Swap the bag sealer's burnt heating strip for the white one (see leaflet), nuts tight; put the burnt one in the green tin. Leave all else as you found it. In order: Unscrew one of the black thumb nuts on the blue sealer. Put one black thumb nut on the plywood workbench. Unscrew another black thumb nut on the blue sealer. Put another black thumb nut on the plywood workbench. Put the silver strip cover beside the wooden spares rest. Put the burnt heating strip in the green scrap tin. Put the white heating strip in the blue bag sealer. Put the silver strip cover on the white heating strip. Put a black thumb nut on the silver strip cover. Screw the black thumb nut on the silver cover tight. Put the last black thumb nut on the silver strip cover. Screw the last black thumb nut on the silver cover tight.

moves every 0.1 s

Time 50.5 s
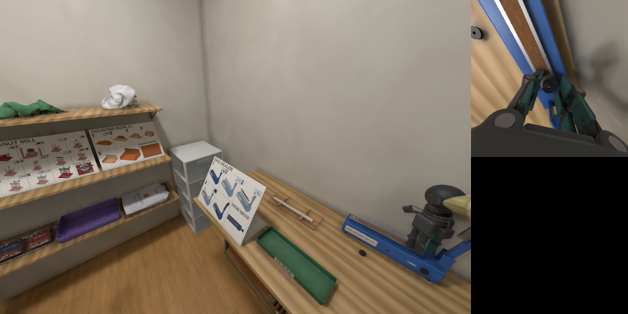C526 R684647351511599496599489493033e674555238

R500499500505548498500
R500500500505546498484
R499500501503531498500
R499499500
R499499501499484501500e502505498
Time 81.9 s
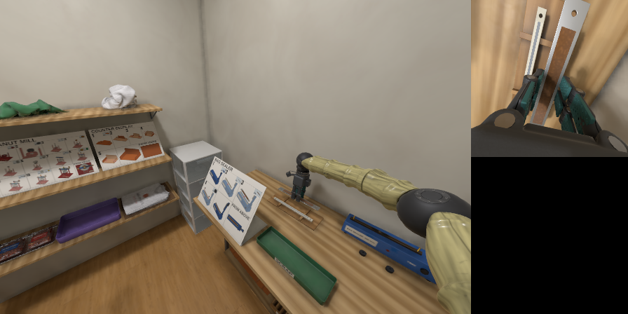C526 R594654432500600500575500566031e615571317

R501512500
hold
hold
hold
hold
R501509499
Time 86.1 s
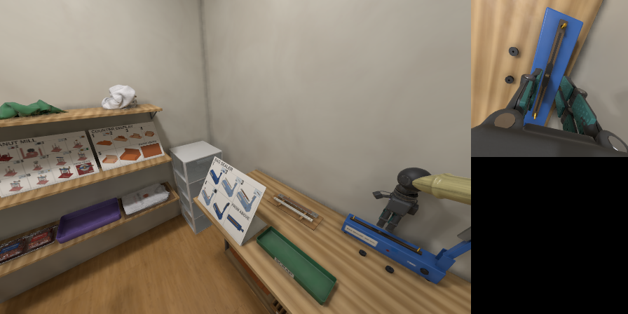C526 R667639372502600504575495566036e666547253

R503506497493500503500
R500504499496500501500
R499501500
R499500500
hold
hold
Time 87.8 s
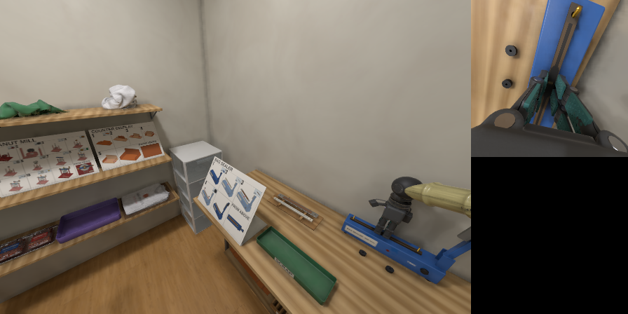C526 R666651371500600500575500566016e666553258

hold
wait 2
R500494500
R500487500
R499481500
R497477499
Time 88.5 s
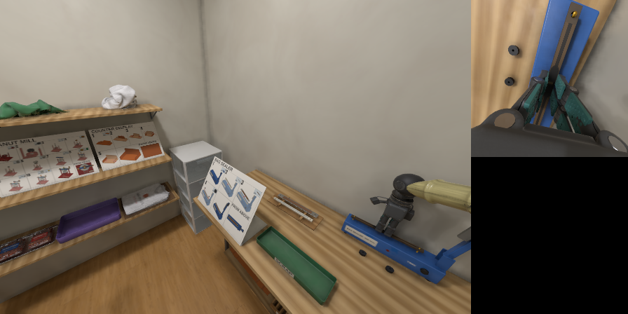C526 R666646371500600500575500566015e666551257

R485479497
R470485495500500500500
R458491493
R450495491
R447498490
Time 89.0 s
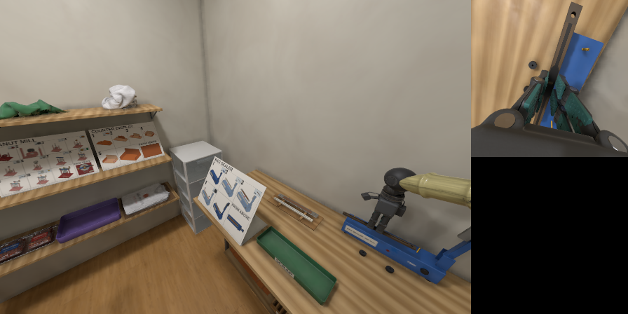C526 R649639368500600500575500566015e664544255

R447498491500501501500
R447499491
R447499491
R446500491
R447500491
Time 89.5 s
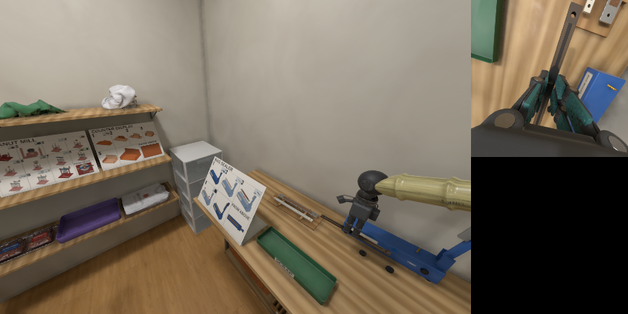C526 R620639363500600500576500565015e660538259

R447500491
R447499491500501500500
R447499490
R447500491
R448501491
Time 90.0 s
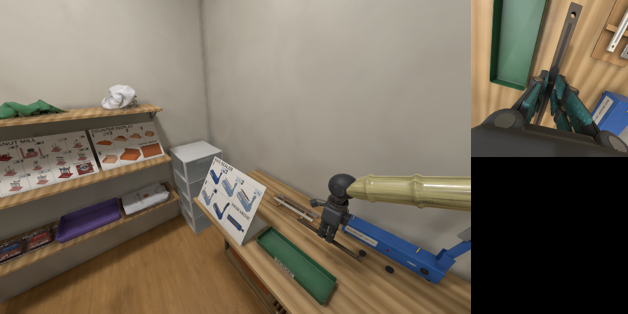C526 R591639358500600500576499565015e652531268

R448502491
R448508491
R452515491
R464525494500501501500
R478531496
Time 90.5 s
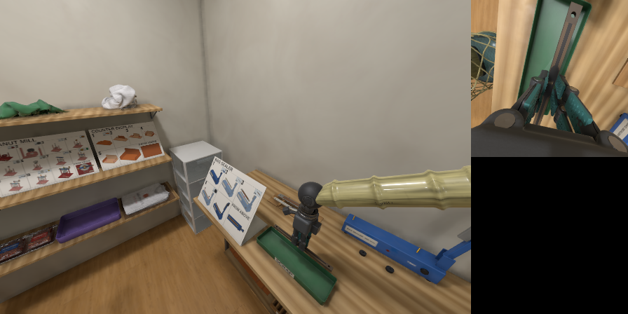C526 R565646354500600500577500564015e641530281

R490529498
R497522500500500500500
R500512500
hold
hold
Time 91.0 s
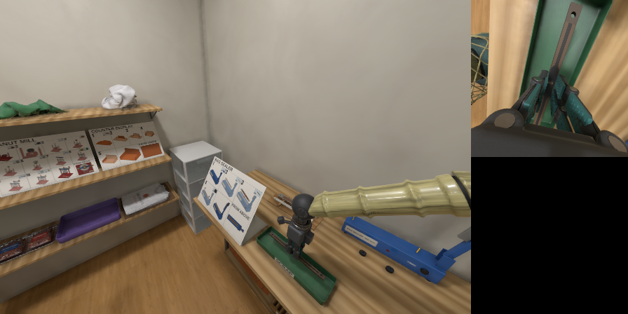C526 R562656353500600500577500564015e639534286

hold
hold
R499508500
R500516500
R500521500
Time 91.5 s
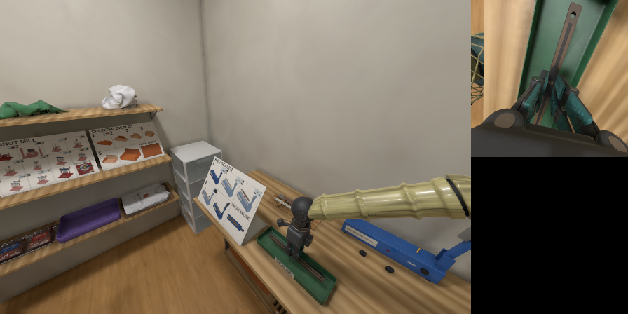C526 R562661353500600500577500564015e638536288

R500520500
R500516500
R500511500
R499507499
R499503499500501500511
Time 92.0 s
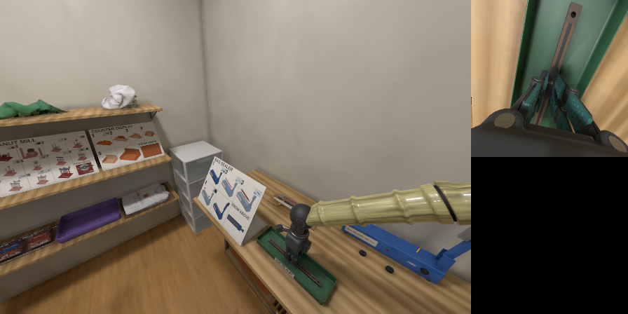C526 R562667353500600500577500564015e638540291

hold
R500500500500500499500
hold
hold
R500500500
hold
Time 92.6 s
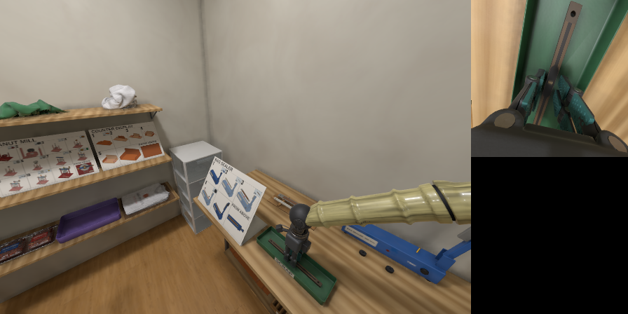C526 R562668353500600500577500564027e637540291

hold
hold
R500495500
R500489500
R499483500
R500479501502500500500
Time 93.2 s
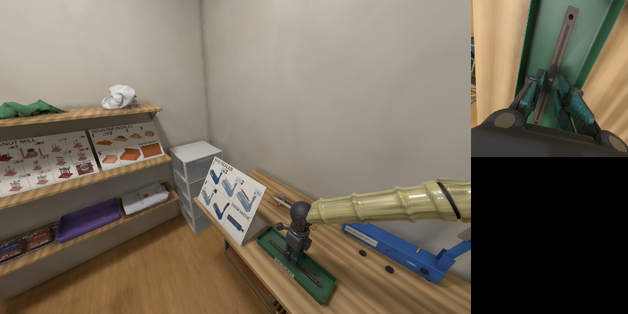C526 R562663353500600500577500564027e637538290

R501472505509500499500e505481484
R503467512517500498500
R508469525522499498500
R512475539523499498503
R514483548521499498500
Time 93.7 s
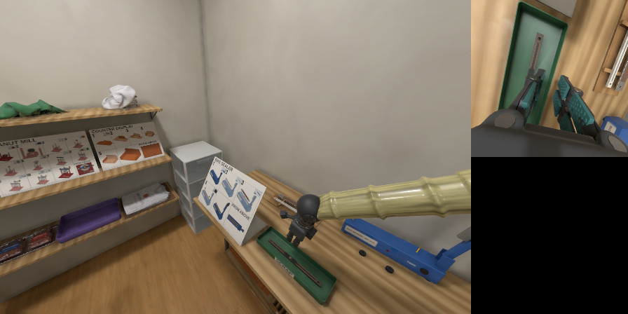C526 R566648364503595531576478561027e639527281

R515489551519500498500
R516492552517500498500
R516495552514499498500
R516499550504499499500e493512515
R516503548493500500500e488514521
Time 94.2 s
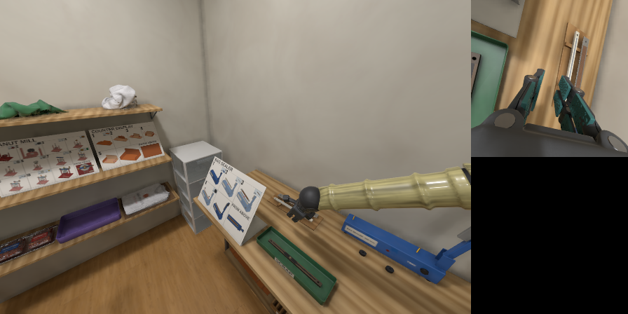C526 R574644392506585552575462554030e637530285

R514505546486500500500e492530526
R514506543481500501500e493542530
R514509541479500503500
R512510541480499503500
R508510535481499502503
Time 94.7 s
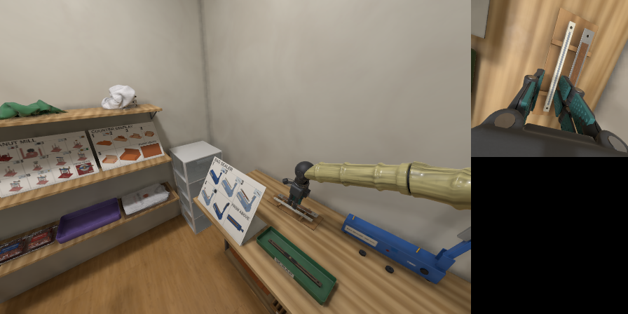C526 R582648416502598520575486564030e629551302

R506510525483500501500
R505511515488500501500
R502512507494500500500
R501510503
R500505501
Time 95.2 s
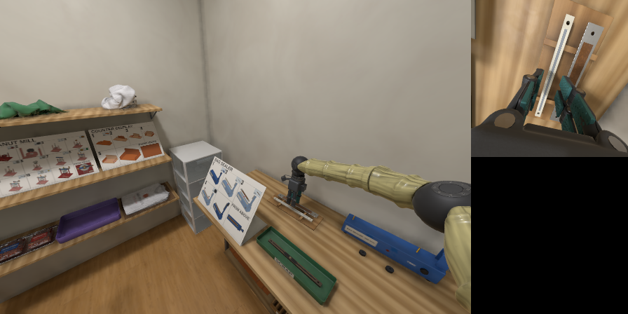C526 R584654424500600499575501566033e618563313

R500501501
R499500500
R500500499
hold
hold
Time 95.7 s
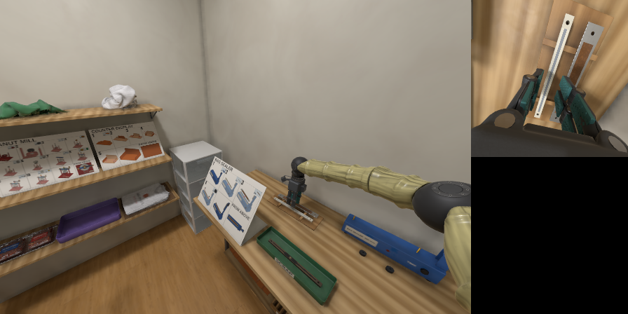C526 R585655424500600500575500566033e618563313

hold
R500510500500500500494
R501521500
R501523500
R500517500
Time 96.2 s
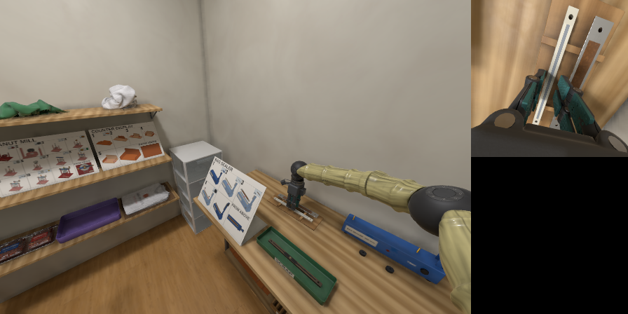C526 R585662424500600500575500566027e618567314

R499508500
R500503500
hold
hold
R500500500500500500482
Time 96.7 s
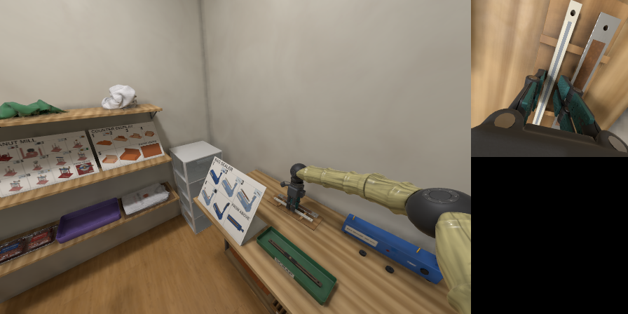C526 R585664424500600500575500566027e618569315

hold
hold
hold
hold
hold
R499494500
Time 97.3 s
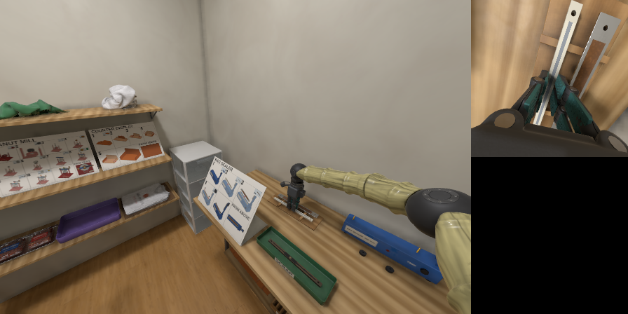C526 R585664424500600500575500566015e618569315

R500486500
R501475499
R503466497
R511460492
R520460486
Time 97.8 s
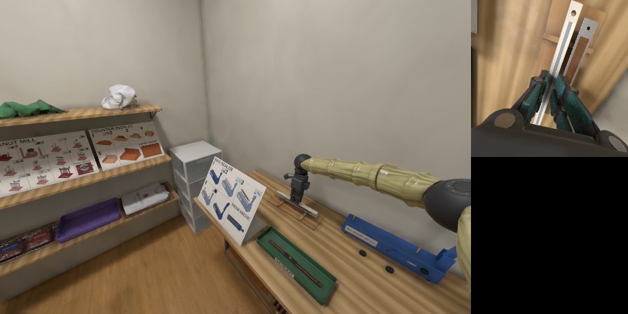C526 R589647421500600501575499566015e621560311

R531468481
R538479476
R541489473
R542495472
R543499472e528493472
